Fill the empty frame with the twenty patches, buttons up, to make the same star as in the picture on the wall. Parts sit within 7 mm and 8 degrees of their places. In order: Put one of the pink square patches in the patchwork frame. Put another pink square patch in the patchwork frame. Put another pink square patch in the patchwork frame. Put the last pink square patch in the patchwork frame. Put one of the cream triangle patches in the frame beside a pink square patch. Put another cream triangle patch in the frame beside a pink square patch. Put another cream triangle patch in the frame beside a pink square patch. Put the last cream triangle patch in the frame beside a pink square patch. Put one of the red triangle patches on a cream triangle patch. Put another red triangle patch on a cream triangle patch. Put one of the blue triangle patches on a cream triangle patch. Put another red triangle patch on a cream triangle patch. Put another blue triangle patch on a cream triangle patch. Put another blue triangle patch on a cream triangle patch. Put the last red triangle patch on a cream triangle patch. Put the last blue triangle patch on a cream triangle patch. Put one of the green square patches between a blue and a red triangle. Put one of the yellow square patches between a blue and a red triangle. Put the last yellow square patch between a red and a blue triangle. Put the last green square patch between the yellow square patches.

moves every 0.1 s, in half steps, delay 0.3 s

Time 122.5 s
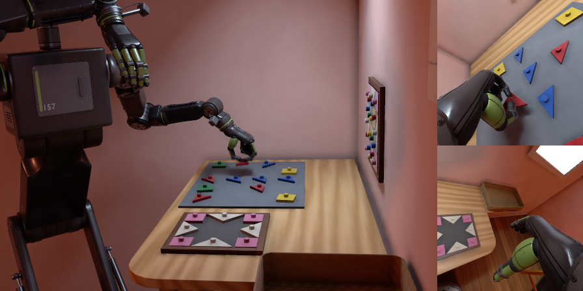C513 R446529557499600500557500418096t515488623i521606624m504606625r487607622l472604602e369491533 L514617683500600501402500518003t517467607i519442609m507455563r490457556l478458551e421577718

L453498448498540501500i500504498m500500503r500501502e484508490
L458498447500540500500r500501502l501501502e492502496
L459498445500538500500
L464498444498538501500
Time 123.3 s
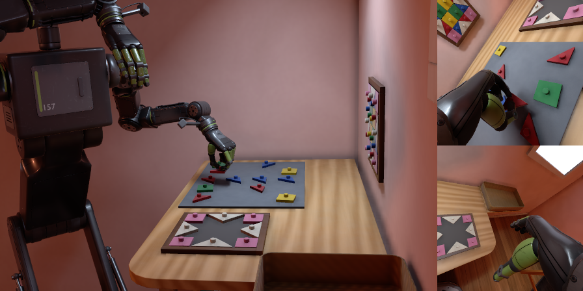C513 R446529557499600500557500418096t515488623i521606624m504606625r487607622l472604602e370491533 L495617661500600500429500570003t517467607i518442609m507456567r490459560l479460554e414578717

L479496434498538501500
L482496432500538500500
L485498432500538500500
L486498431498538501500
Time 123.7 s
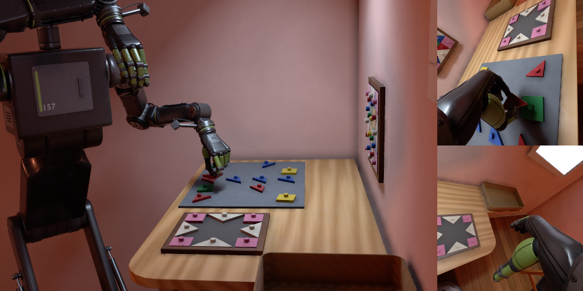C513 R446529557499600500557500418096t515488623i521606624m504606625r487607622l472604602e370491533 L489617647500600500452500588003t517467607i518442609m507456567r490459560l479460554e422576718

L489498428497538500500
L491498427499538498500
L494498427500538500500
L495498426498538501500i501505497
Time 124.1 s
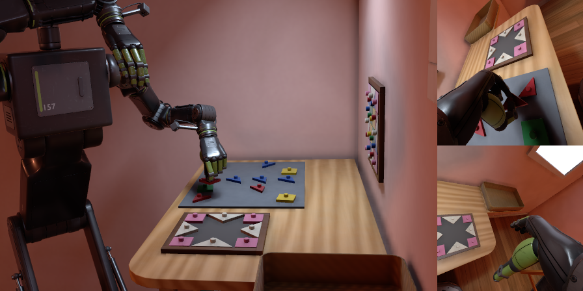C513 R447529557499600500557500418096t515488623i521606624m504606625r487607622l472604602e370491533 L486617632500600500480500598003t517467607i518442609m507456567r490459560l479460554e437577716

L498496423498538501500t500497498m500500499r500500499l500499499e583504443
L500496422500538500500i501506497m500500498r500499498
L500496422499538498500t500496498l500499498
L500496422497538500500i501506496m500500498r500499498l500499498
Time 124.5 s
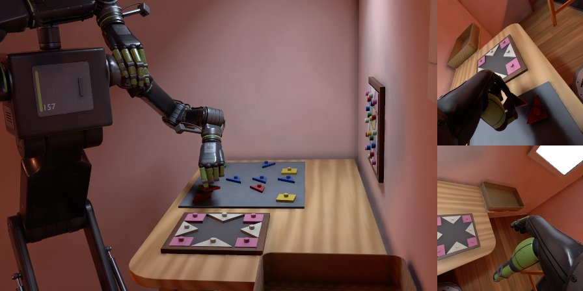C513 R447529557499600500557500418096t515488623i521606624m504606625r487607622l472604602e370491533 L485618615500600500509500600003t517467607i518442609m507456567r490459560l479460554e456577708

L501498421498538501500m500500498
L504498421497536500500r499499498
L504500424497536500500
L502504431499532498500
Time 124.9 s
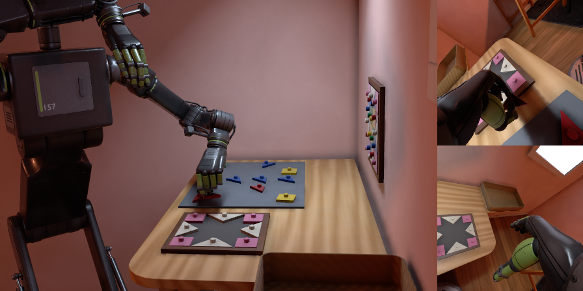C513 R447529557499600500557500418096t515488623i521606624m504606625r487607622l472604602e370491533 L486618598500600501538499593003t517467607i518442609m507456565r490457557l478458552e473578692

L500512448499524498500
L499520467500516500500
L498524486500508500500
L499522498t500498498i501505497
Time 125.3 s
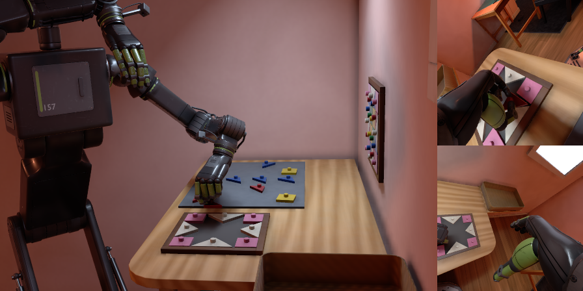C513 R447529557499600500557500418096t515488623i521606624m504606625r487607622l472604602e370491533 L487619582500600500560500580003t517467607i518442608m507456563r490457556l478458551e480582671

L497512503t500499499i501504498m500500502r500501502l501501501
Lt499499499m500500503r500501503l501501502
Lr500501503
Lm500500502l500501502
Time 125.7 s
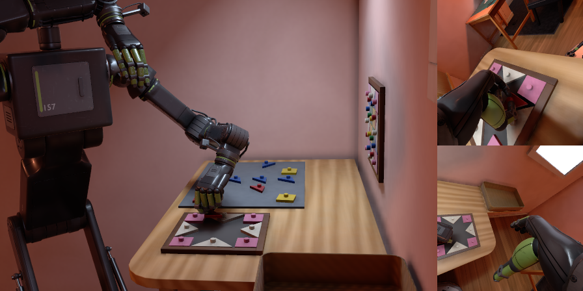C513 R447529557499600500557500418096t515488623i521606624m504606625r487607622l472604602e370491533 L487624579500600501564500576003t518467606i518442608m507456563r490457556l478458551e480583664

hold
L497502503500498500500
L495506504500496500500
L496508501500496500500
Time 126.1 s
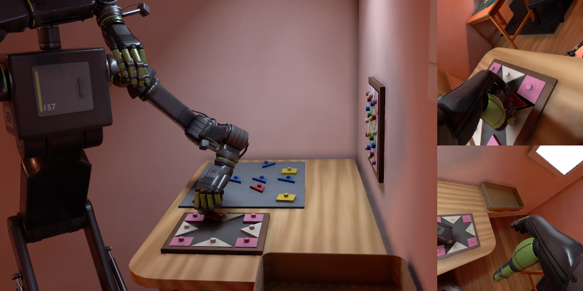C513 R447529557499600500557500418096t515488623i521606624m504606625r487607622l472604602e370491533 L487625579500600500564500577003t517467606i519442609m507456567r490458559l478460554e480583665

L496508501
L497508503
L497508503
L495508504
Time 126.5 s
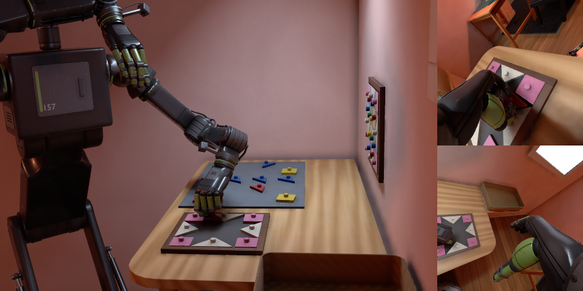C513 R447529557499600500557500418096t515488623i521606624m504606625r487607622l472604602e370491533 L487626580500600500562500578003t517467606i519442609m507456567r490458559l478460554e479584665

L494506505
L495502504
hold
hold
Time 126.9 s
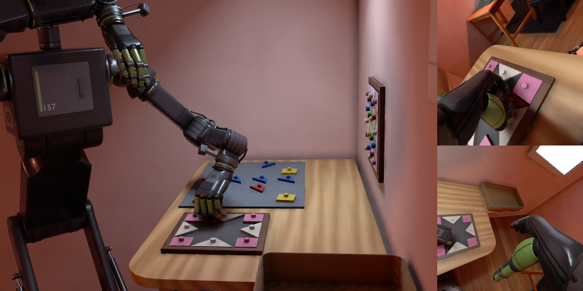C513 R447529557499600500557500418096t515488623i521606624m504606625r487607622l472604602e370491533 L487629580500600500562500578003t517467606i519442609m507456567r490458559l478460554e478585666

hold
Lt500499499m500500501r500500501
Li500502499
Lt500501500i500499500m500500499r500500499
Lt500503500i500497500m500500499r500500499
Lt500506502i500495500
Lt500509500i499490499m500500503r500500502l500500502
Lt500504500i499493500m500501505r500500503l501501503
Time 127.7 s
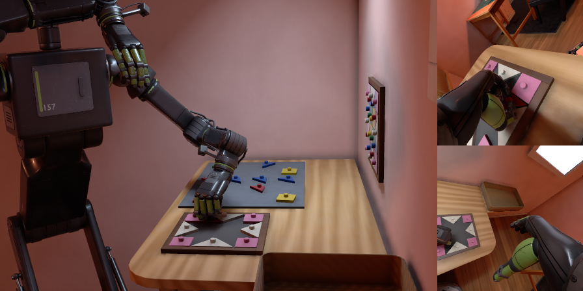C513 R447529557499600500557500418096t515488623i521606624m504606625r487607622l472604602e370491533 L486629580500600500562500578003t517467606i518442608m507456567r490458560l478460554e478585666

Lt500501499i499496500m500500505r500499503
Lm499500504r500500502l501501502
L497490500r500500502l500500502
L497480503m500500502
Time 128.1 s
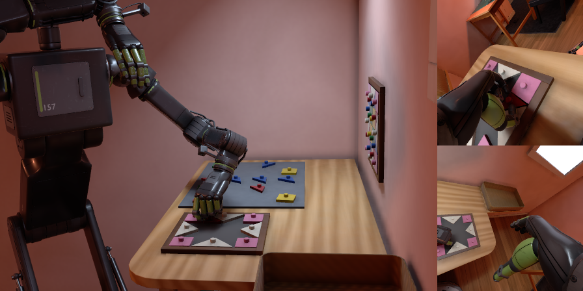C513 R447529557499600500557500418096t515488623i521606624m504606625r487607622l472604602e370491533 L486629581500600501562500578016t517475607i518433608m507456569r490458561l478460556e478585666

L495472512499502498500r500500502
L493466526r500501501
L490468547500506500500r500501501l501500501
L485474570500508500500e497480562
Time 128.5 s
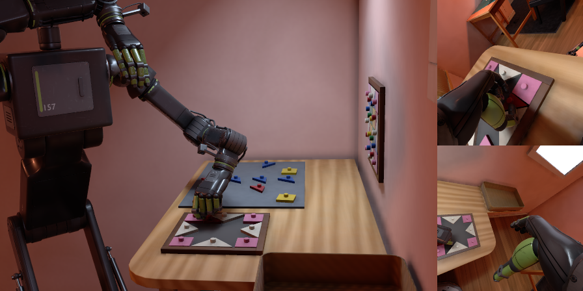C513 R447529557499600500557500418096t515488623i521606624m504606625r487607622l472604602e370491533 L486627581500600501562500578015t517474606i517433608m506456573r490458564l478461559e478584667

L483484585500510500500r500501501
L481490592501512502500
L482494594501512502500
L482498594500512500500
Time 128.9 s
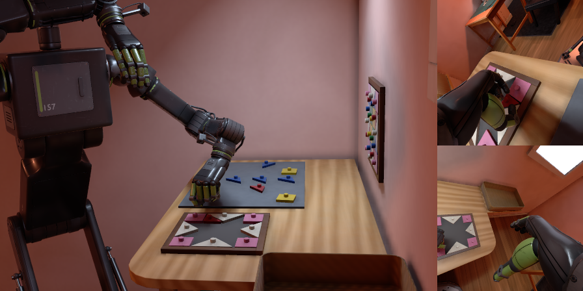C513 R447529557499600500557500418096t515488623i521606624m504606625r487607622l472604602e370491533 L484621591501600500566500575015t517474606i517433608m506456574r490459565l479461560e479581677

L481504589500510500500e472466573
L481510584501510502500e465478561
L484518565501508502500
L489522543500506500500
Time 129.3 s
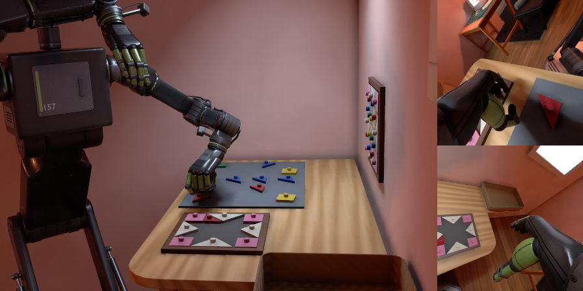C513 R447529557499600500557500418096t515488623i521606624m504606625r487607622l472604602e370491533 L481620611500600500572500569015t517474606i517433608m506456574r490460566l479461560e476571696

L494516524
hold
hold
L497510500t500496500i500504500
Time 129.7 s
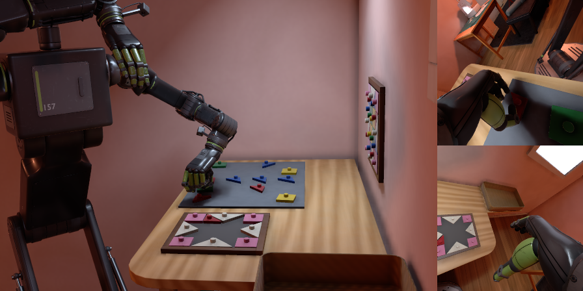C513 R447529557499600500557500418096t515488623i521606624m504606625r487607622l472604602e369491533 L478624625500600499577501564015t517474606i517433608m506456574r490460566l479461560e469569706

L497520500t501495500i501505500
L497516500i501506500
L498508501502500499500i501506500
Lt500498500i500506500
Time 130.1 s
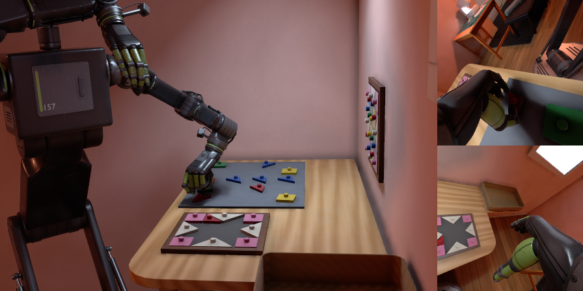C513 R447529557499600500557500418096t515488623i521606624m504606625r487607622l472604602e369491533 L478626626500600499577500564014t517473606i517433608m506456574r490460566l479461560e468569706

Li501506500
Lt500497500i501506500
Lt500500499i500502498
Lt500497498i500503497m500500498r500500498l500500498
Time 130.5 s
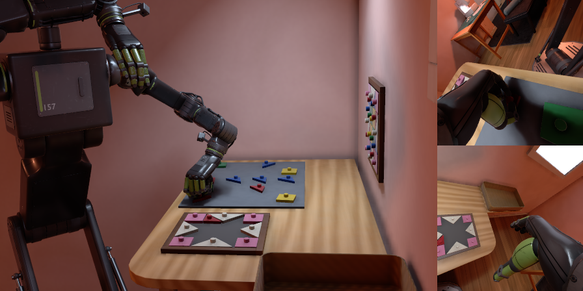C513 R447529557499600500557500418096t515488623i521606624m504606625r487607622l472604602e370491533 L478629626500600500577500564005t518469607i518441608m507456574r490460566l479461560e468570706

L497496500t500496497m500500497r500500497
L497488500t501495498i501505498m500500497r500500497l501500497
L500478497m500500497r500500497
L505468488m500500497r500500497l501499497
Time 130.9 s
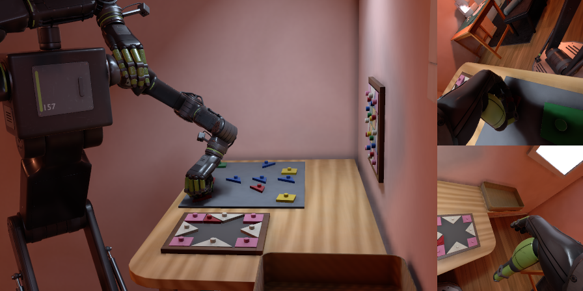C513 R447529557499600500557500418096t515488623i521606624m504606625r487607622l472604602e369491533 L478628626500600500577500564004t518468606i518443608m507456574r490460566l479461559e468570706

L514462473t500497498i501506497m500500497r500500497
L524464454
L535472436m500500497r500499497l500500498
L542480423
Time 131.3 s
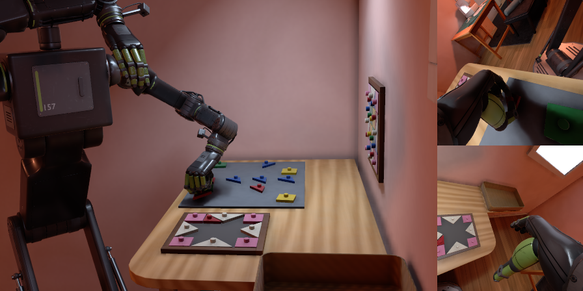C513 R447529557499600500557500418096t515488623i521606624m504606625r487607622l472604602e370491533 L478624625500600500577500564003t518467606i518443609m507456570r490460562l479461556e469569705

L544488419
L546492417m500500497r500499498l500499498
L544494416
L544496416
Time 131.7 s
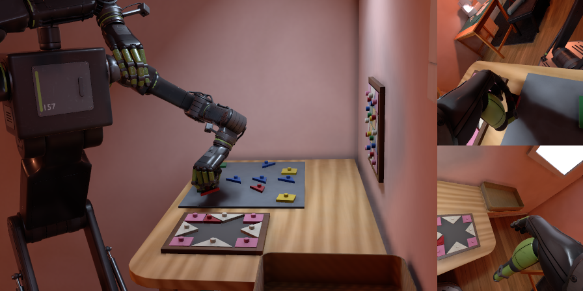C513 R447529557499600500557500418096t515488623i521606624m504606625r487607622l472604602e369491533 L486619612500600501577500564003t518467606i518443609m507456566r490459559l479460553e479570693

L544496416m500499499r499499499l500499499
L544496419
L544496419
L542500423
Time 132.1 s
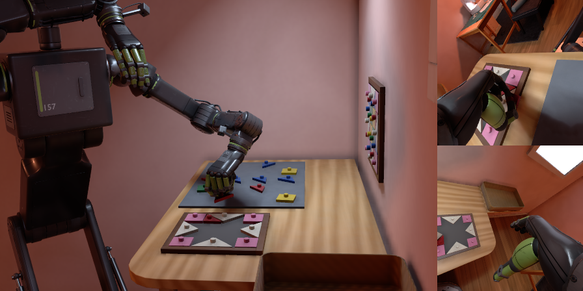C513 R447529557499600500557500418096t515488623i521606624m504606625r487607622l472604602e369491533 L497618594500600501577500564003t518467606i518443609m507456563r490458557l479459552e485576672

L537506432
L526516450
L517520467
L508520485
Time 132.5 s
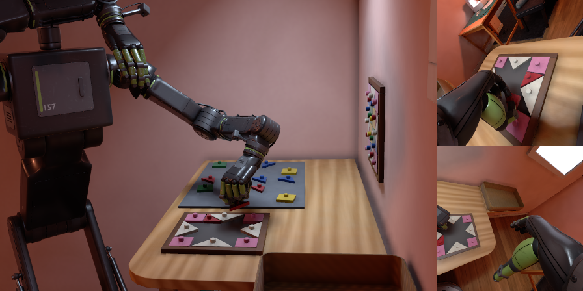C513 R447529557499600500557500418096t515488623i521606624m504606625r487607622l472604602e370491533 L507618576499600500576500564003t518467606i518443609m507455563r490458556l478458551e487575650

L500516497
L497508503
hold
hold
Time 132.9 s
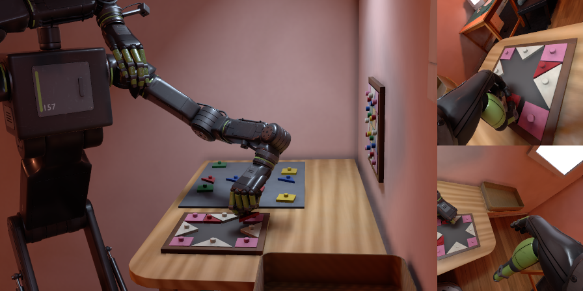C513 R447529557499600500557500418096t515488623i521606624m504606625r487607622l472604602e370491533 L512623568499600500576500565003t518467606i518443609m507455563r490458556l478458551e487573638

L497498500500502500500
L497502500
L497506500
L497508503
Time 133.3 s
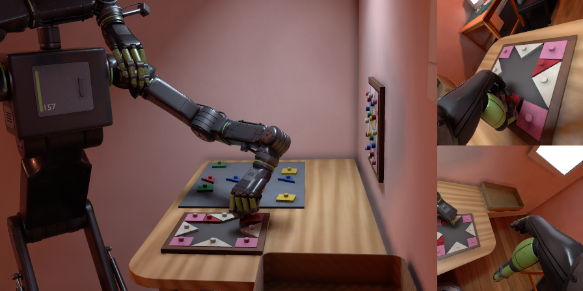C513 R447529557499600500557500418096t515488623i521606624m504606625r487607622l472604602e370491533 L512624568500600500576500564003t518467606i518443609m507455563r490458556l478458551e487573638

L497508503
L498506501
L500506500
L501506502
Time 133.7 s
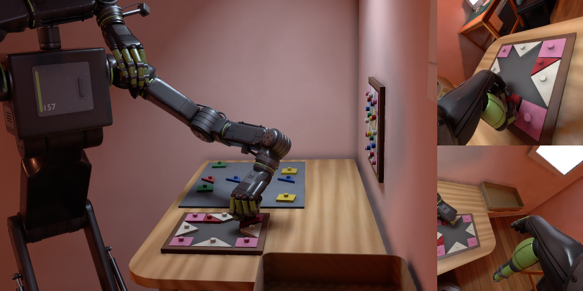C513 R447529557499600500557500418096t515488623i521606624m504606625r487607622l472604602e370491533 L512626568500600500577500564003t518467606i518443609m507455563r490458556l478458551e486573638

L503504503
L503502503
L501500502
hold
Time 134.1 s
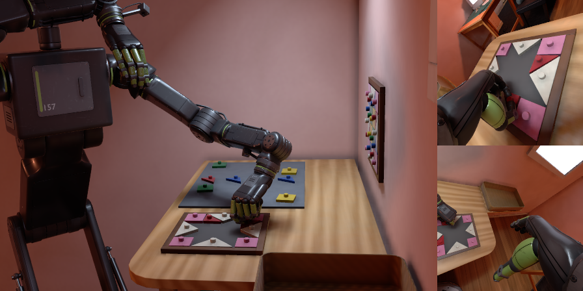C513 R447529557499600500557500418096t515488623i521606624m504606625r487607622l472604602e370491533 L512628568500600500577500564003t518467606i518443609m507455563r490458556l478458551e486574637

hold
Lt499498499i501505497r500499500
Lt500499500i501502499r500499500
Lt500501500i500499500r500501500
Lt500504501i499497500r500501500
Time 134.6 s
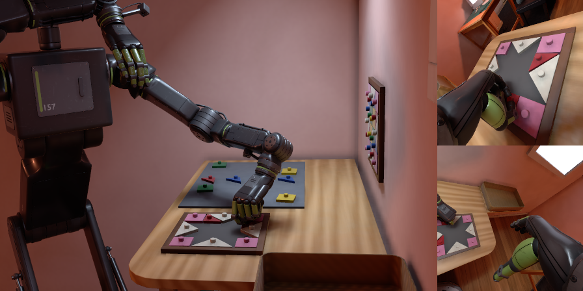C513 R447529557499600500557500418096t515488623i521606624m504606625r487607622l472604602e370491533 L513629568500600500577500564003t518467606i518443609m507455563r490458556l478458551e486573636

Lt500506501i499495500
Lt499509500i499489499m500501505r500501504l500501504
Lt499504499i499492499m500501506l500501503
Lt499501499m500500506r500501507l501502506
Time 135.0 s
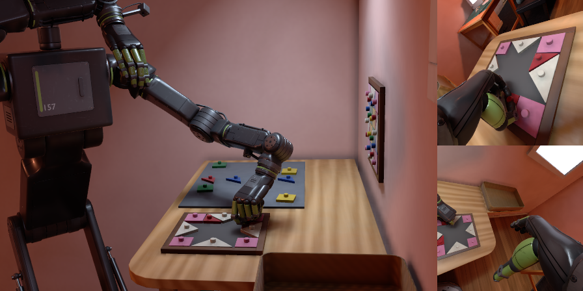C513 R447529557499600500557500418096t515488623i521606624m504606625r487607622l472604602e370491533 L513629568500600500577500564007t518469607i518440609m507455563r490458556l478458551e486573636

Li500500499m500500506l500501503
L496488501t500499500i500501500m500501505r500500504l500500503
L498478504r500500502l500500502
L501470517500502500500r500500502
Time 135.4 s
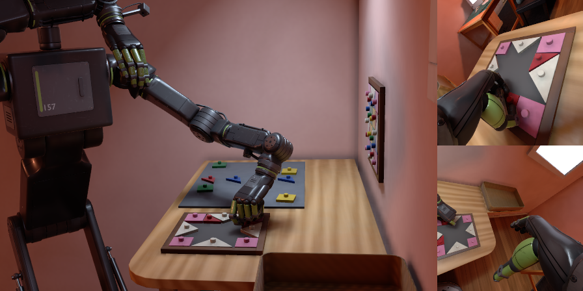C513 R447529557499600500557500418096t515488623i521606624m504606625r487607622l472604602e370491533 L513629568500600500577500564016t517475606i517432608m507456569r490460562l478460556e486573636

L503466534m500500501
L508470559500502500500l501500501
L511476582500504500500
L513484596500504500500
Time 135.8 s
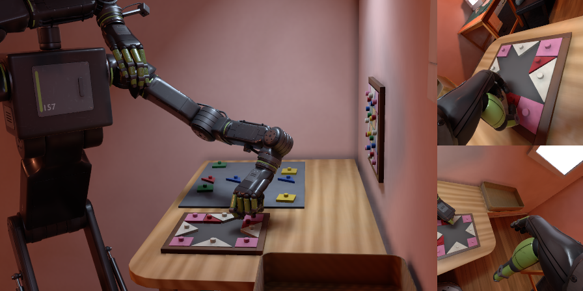C513 R447529557499600500557500418096t515488623i521606624m504606625r487607622l472604602e370491533 L513624571500600500577500563015t517474607i517433608m507457573r490460565l478461558e487573639

L514490603500506500500
L516496606500508500500
L518498605501508502500
L515498605501512502500
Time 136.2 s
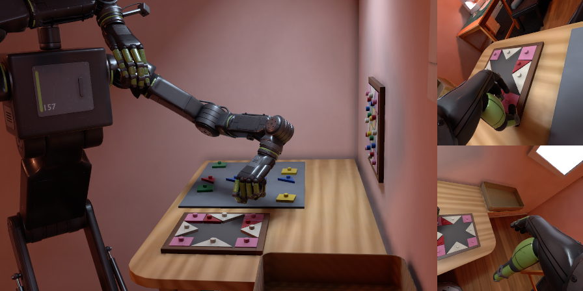C513 R447529557499600500557500418096t515488623i521606624m504606625r487607622l472604602e370491533 L517620589500600500579500561014t517474607i517433608m507457574r490460566l479461559e489573654

L515498605500514500500
L516498606500516500500
L516498606501516502500
L515496605501518502500
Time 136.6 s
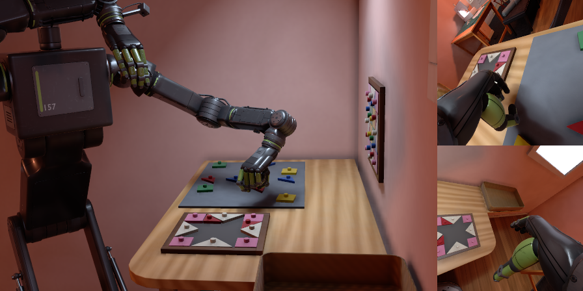C513 R447529557499600500557500418096t515488623i521606624m504606625r487607622l472604602e369491533 L521620612500600500584500554014t517474607i517433608m507457574r490460566l479461559e489569671

L515496605500522500500
L515498608502524499500
L513500606502526499500
L513504599500524500500
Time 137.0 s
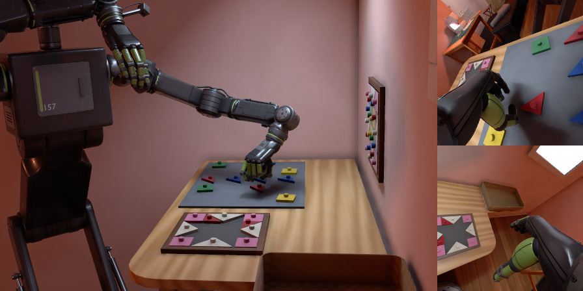C513 R447529557499600500557500418096t515488623i521606624m504606625r487607622l472604602e369491533 L525620636500600499591500542014t517474607i517433608m507457574r490460566l479461559e489563683

L512510589501522502500
L508516566503518500500
L505518543502512499500
L500510521
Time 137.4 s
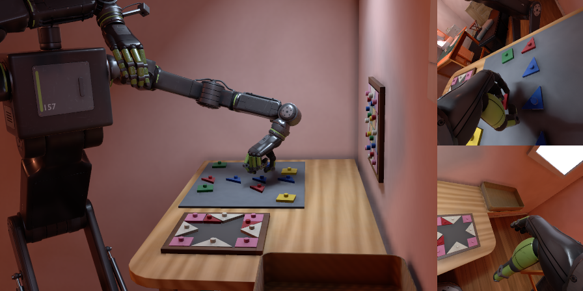C513 R447529557499600500557500418096t515488623i521606624m504606625r487607622l472604602e369491533 L528621658500600499597500525014t517474607i517433608m507457574r490460566l479461559e488557690

L497500505500502500500
hold
hold
L496498501
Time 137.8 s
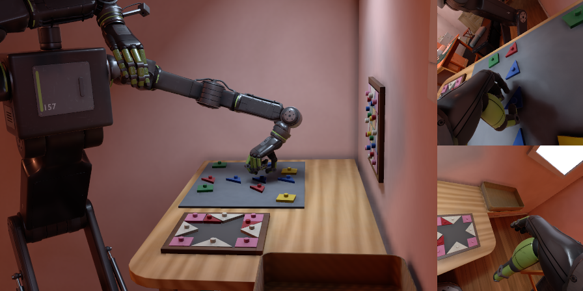C513 R447529557499600500557500418096t515488623i521606624m504606625r487607622l472604602e369491533 L530625666500600500598500518014t517474607i517433608m507457574r490460566l479461559e488557690

hold
L496504501t500495500i501505500
L496516501
L496518501i500505500
L497510500t500498500i500505500
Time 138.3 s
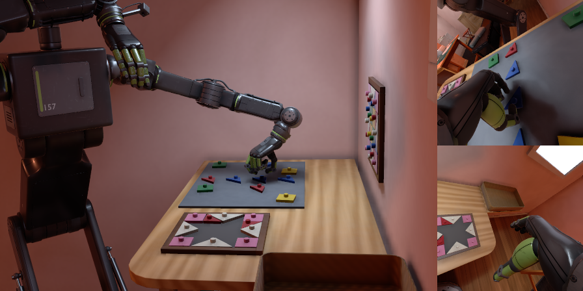C513 R447529557499600500557500418096t515488623i521606624m504606625r487607622l472604602e369491533 L530625666500600500598500517014t517474607i517433608m507457574r490460566l479461559e488557690

L497504500i500505500
Lt500498500i501505500
Lt500497500i501505500
Lt500500499i500501500
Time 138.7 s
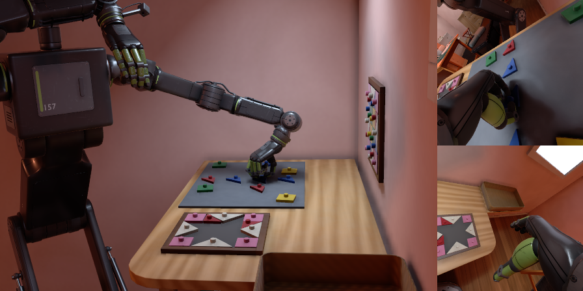C513 R447529557499600500557500418096t515488623i521606624m504606625r487607622l472604602e369491533 L530628666500600500598500518006t517469607i518440608m507457574r490460566l479461559e488559688

Lt500499498i500502498m500500499r500500499
Lt501496498i501504497m500500497r500500497l500500497
L497492500
L497482500t501496499i501505498m500500497r500500497l501500497
L495470494502498499500t500496498m500500497r500500497l501499498
